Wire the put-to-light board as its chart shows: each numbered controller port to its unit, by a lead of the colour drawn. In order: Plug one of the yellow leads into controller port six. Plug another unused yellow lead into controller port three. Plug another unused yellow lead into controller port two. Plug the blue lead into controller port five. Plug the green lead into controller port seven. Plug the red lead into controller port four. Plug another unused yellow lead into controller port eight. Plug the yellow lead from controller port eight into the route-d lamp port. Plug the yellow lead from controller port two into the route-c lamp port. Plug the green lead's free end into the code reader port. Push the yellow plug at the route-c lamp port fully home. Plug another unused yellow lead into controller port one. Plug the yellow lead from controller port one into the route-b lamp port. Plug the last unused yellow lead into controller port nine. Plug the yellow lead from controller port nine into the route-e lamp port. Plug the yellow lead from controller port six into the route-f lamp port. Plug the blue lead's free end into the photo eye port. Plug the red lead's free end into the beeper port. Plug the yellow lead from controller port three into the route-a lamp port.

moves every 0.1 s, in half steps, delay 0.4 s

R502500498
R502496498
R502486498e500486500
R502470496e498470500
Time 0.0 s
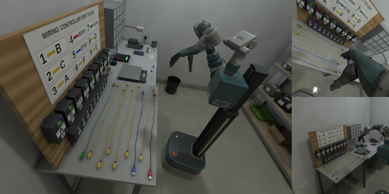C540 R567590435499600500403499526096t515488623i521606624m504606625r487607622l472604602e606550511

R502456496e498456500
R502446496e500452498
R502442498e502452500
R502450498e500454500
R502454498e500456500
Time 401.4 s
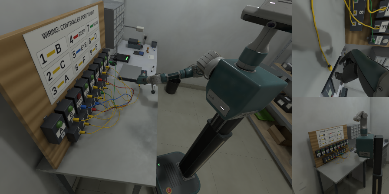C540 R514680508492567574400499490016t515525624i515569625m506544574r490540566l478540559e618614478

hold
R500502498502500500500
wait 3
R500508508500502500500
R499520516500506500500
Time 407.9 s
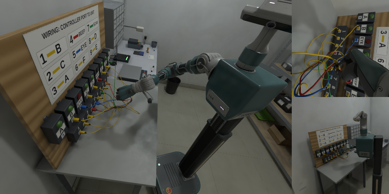C540 R477646413448568552433505426002t515535624i516558625m507545562r490543556l478542551e564622471

R469476406496476500500
R471478405496476500500
R471476405496476502500
R469476408496476502500
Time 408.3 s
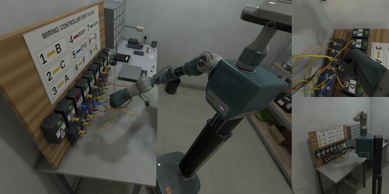C540 R471642395441569543444504417002t515535624i516558625m507545562r490543556l478542551e555625462

R469476408498476502500
R469478406498476502500
R471480403498476500500
R469482406496476500500
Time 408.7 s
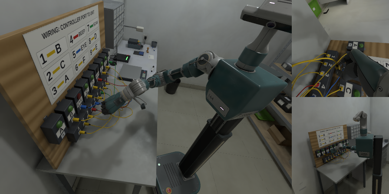C540 R463637373434569530461502408002t515535624i516558625m507545562r490543556l478542551e542627447

R469488408498476502500
R467498408498476502500
R462506422498480500500
R455512450498488500500
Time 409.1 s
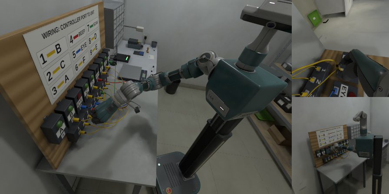C540 R456633353430569518476501403002t515535624i516558625m507545562r490543556l478542551e533624433

R457514476498494500500
R466510494
R480506499
R494502500
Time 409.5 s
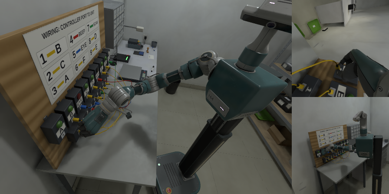C540 R448633336428569506491500400002t515535624i516558625m507545562r490543556l478542551e527620422

hold
hold
hold
hold
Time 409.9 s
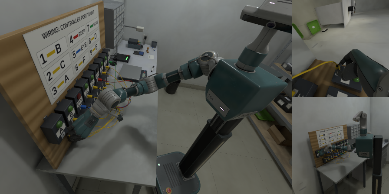C540 R442636334428569505493499400002t515535624i516558625m507545562r490543556l478542551e525619419

R504500500
hold
R504498500
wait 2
R500500498
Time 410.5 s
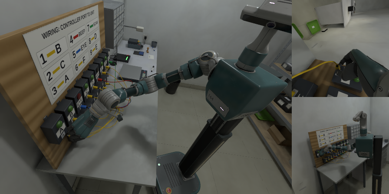C540 R442636334428569505493499400002t515535624i516558625m507545562r490543556l478542551e526619420

R496502498
hold
R498500500
hold
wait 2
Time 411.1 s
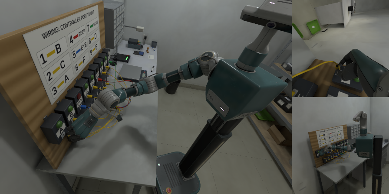C540 R441636335428569505493499400002t515535624i516558625m507545562r490543556l478542551e525619419

R496500498
R490500499
R486500499
R486500499
R490500501500502500500
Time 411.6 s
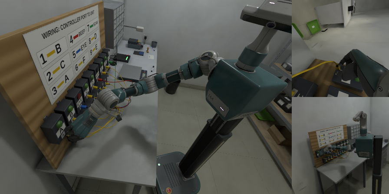C540 R441636335428569505493499400002t515535624i516558625m507545562r490543556l478542551e525619419

R492498500
R496498500
R496498500
hold
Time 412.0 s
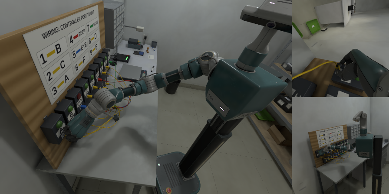C540 R437637335428569505492499400002t515535624i516558625m507545562r490543556l478542551e524617418

hold
hold
hold
R496500502t501519493i503481492
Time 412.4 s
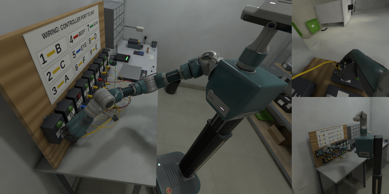C540 R437636335428569505492499400002t516534624i516558625m507545562r490543556l478542551e524617418

R494500504t501522492i504478491
R494500504t501522491
R492500504
Rt502522491i504478490
hold
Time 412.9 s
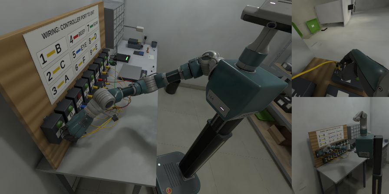C540 R436636335428569505492499400002t516535624i516558625m507545562r490543556l478542551e524617418

hold
R494500504
Rt503528488i506473487
R492500506t503529487i506471485
